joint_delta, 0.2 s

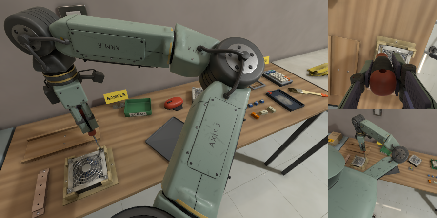R joints 54 114 -67 117 -58 97 146, 590 84 203, 0 0 -100, -97 -25 0, 31. Torso joints 606. Base. Head -20 44. Camera 233 -28 539, 68 -25 -70, -34 -94 0

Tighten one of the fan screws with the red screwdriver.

R492488513493495520424491 B500500500
